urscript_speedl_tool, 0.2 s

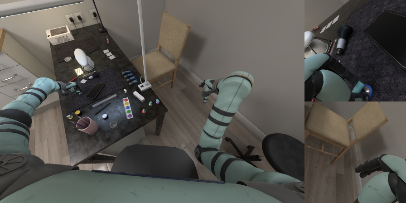R 260 432 308, 0 100 0, 7 0 100, 81, tips 13 -10 103, 18 89 104, 3 90 105. L -542 599 444, 0 100 0, -24 0 -97, 2, tips 13 -28 105, 14 -49 106, 5 -37 59. Base. Head 4 53. Camera 621, -1 86 51, 100 1 0

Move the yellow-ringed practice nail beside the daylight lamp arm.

speedl(in_tool([0.000, 0.000, 0.000, 0.00, 0.00, 0.00]), a=5) # right
rq_move(0) # right
set_thumb([0.000, 0.000, 0.000]) # right
set_index([0.000, 0.000, 0.000]) # right
set_middle([0.000, 0.000, 0.000]) # right
speedl(in_tool([0.000, 0.000, 0.000, 0.00, 0.00, 0.00]), a=5) # left
rq_move(211) # left
set_thumb([0.000, 0.034, 0.000]) # left
set_index([-0.004, -0.045, -0.001]) # left
set_middle([0.000, 0.000, 0.009]) # left
set_base([0.000, 0.000, 0.00])
set_head([0.00, 0.00])
